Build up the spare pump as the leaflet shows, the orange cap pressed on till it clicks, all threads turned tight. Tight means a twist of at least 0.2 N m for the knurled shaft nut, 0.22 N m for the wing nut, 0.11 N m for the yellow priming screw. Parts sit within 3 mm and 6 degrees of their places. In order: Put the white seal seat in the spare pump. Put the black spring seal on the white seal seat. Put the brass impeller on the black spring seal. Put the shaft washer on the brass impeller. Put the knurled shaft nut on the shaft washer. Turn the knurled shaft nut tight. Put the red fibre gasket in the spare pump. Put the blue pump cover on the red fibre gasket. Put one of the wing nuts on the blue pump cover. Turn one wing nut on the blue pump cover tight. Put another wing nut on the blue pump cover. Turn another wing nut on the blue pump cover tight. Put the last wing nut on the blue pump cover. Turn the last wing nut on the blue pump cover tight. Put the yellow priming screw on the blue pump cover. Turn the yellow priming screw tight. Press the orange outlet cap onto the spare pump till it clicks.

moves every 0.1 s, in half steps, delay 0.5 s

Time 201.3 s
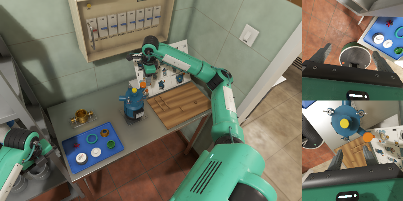C550 R514681429500600501475499597054e602654414 L414700322500600500562500578110e405655230

hold
hold
R502498496
R502498496
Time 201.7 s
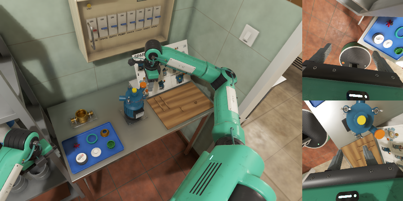C550 R516678419500600500475500597054e604653414 L414700322500600500562500578110e405655230

hold
hold
hold
hold
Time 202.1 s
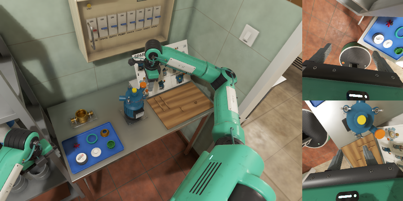C550 R517678419500600500475500597054e605653414 L414700322500600500562500578110e405655230

hold
hold
hold
hold
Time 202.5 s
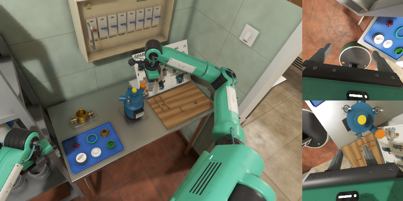C550 R517679419500600500475500597054e605653414 L414700322500600500562500578110e405655230

hold
hold
hold
hold
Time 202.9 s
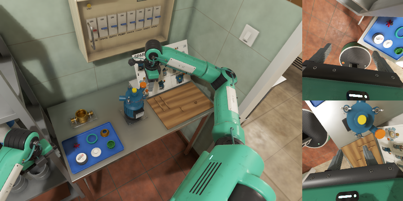C550 R517679419500600500475500597054e605653414 L414700322500600500562500578110e405655230

done
